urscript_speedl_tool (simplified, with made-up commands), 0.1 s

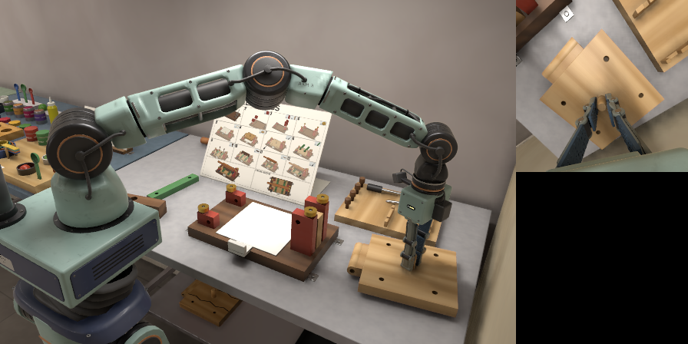R 344 594 739, 0 100 0, 79 0 62, 19. Base. Camera 1500, 0 45 89, 100 0 0

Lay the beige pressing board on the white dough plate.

speedl(in_tool([-0.010, 0.001, -0.177, 0.00, 0.00, 0.00]), a=5)
rq_move(252)
set_base([0.000, 0.000, 0.00])
